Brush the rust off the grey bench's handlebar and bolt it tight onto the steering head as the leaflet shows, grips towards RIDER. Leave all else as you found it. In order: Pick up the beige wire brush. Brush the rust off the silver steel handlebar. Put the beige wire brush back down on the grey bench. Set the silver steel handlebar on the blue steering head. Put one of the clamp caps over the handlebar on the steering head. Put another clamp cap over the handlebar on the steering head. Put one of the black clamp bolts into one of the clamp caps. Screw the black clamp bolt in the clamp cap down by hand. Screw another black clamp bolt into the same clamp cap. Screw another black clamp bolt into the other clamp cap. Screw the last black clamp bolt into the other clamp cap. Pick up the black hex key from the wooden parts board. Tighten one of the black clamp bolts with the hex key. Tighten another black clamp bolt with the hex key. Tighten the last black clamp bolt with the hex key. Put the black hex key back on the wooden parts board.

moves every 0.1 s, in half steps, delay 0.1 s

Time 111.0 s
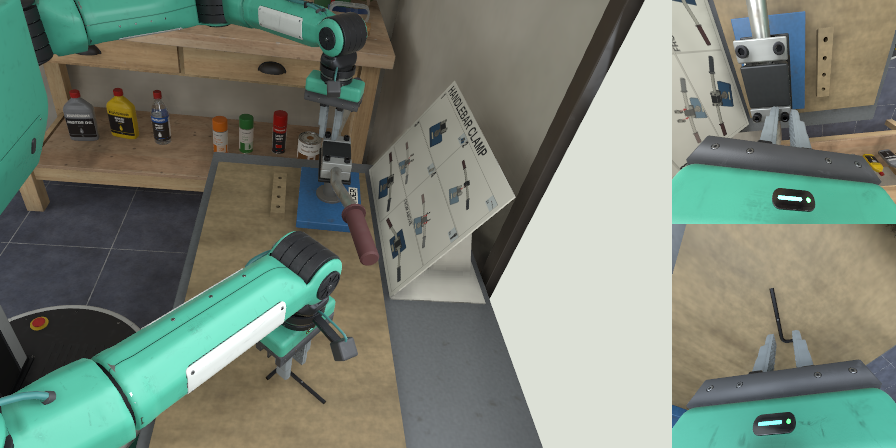C541 R504663354500600500437500422025e440603286 L512637478499600500403499525016e440592537

L483498483
L483496462
L494496464
L505496485
L513498517
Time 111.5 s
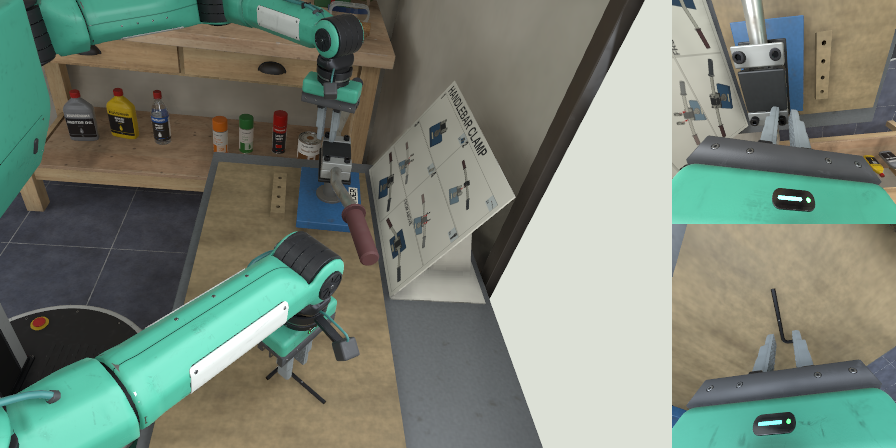C541 R504663354500600500437500422025e440603286 L511637474500600500403500525015e441591535

L511500540
L502500537
L490500516
L483498483
L483496462
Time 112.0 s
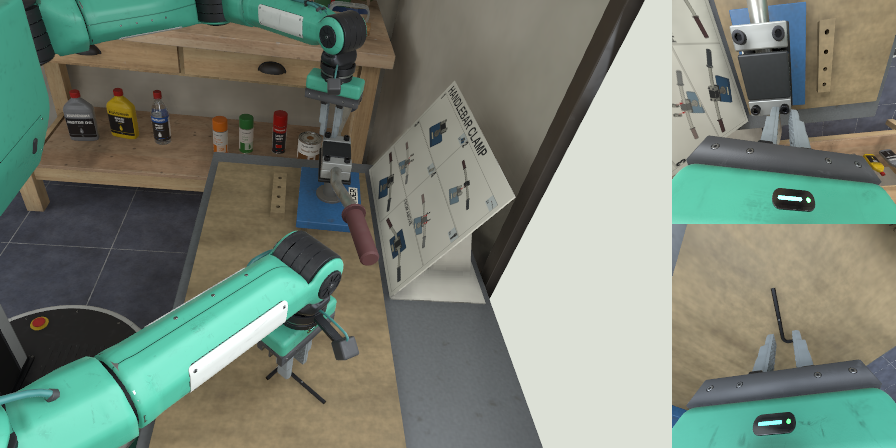C541 R504664354500600500437500422025e440603286 L512638479500600500403500525017e440592538

L492496463
L505498485
L514498520
L513500541
L502498537e488496515
